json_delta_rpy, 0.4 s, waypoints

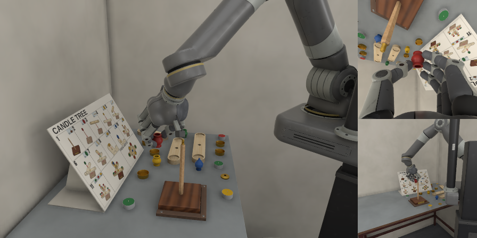R 383 470 229, 54 -18 -82, 37 93 4, 23, tips 0 -23 175, 30 20 177, 0 23 178, -30 20 177. Base. Camera -168 933 544, 66 -66 -34, -70 -71 3

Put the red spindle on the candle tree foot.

{"arm": {"position": {"x": -64.4, "y": -29.4, "z": 55.5}, "rotation": {"roll": -0.3, "pitch": -0.4, "yaw": -1.0}, "grip": 0.04, "thumb": {"thumb_x": 0.0, "thumb_y": 10.3, "thumb_z": -3.2}, "index": {"index_x": 0.0, "index_y": -3.9, "index_z": -1.2}, "middle": {"middle_x": 0.0, "middle_y": -9.0, "middle_z": -3.0}, "ring": {"ring_x": 0.0, "ring_y": -3.9, "ring_z": -1.2}}, "base": {"forward": 0.3, "left": 0.0, "turn_left": 0.0}}
